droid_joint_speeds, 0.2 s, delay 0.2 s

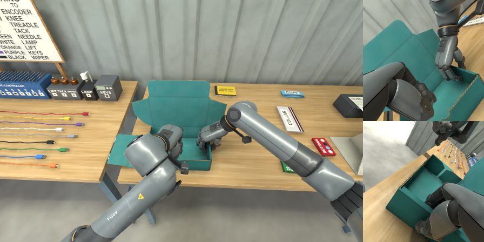R joints 32 42 -37 98 81 -73 -50, 533 -110 43, 0 -1 -100, 0 100 -1, 3, tips 17 36 124, 24 56 122, 6 56 120, -13 56 121. L joints 8 20 -46 131 -9 -79 35, 470 18 148, 22 -6 -97, -92 31 -23, 0, tips 35 -47 85, 22 -35 118, 6 -44 75, -13 -40 67. Torso joints 651. Base. Head 0 46. Camera 130 0 627, 70 0 -72, 0 -100 0

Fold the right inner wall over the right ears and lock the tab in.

[-0.02, 0.00, -0.03, 0.03, -0.08, 0.06, 0.06, 1.00, 0.000, 0.000, 0.000, 0.000, 0.008, 0.000, 0.000, 0.013, 0.004, -0.001, -0.025, -0.012, 0.30, -0.41, -0.48, -0.66, -0.62, 0.11, 0.56, 1.00, 0.007, 0.008, 0.000, 0.000, 0.000, 0.000, 0.000, 0.000, 0.000, 0.000, 0.000, 0.000, 0.003, 0.000, 0.000, 0.00, 0.00, 0.00]
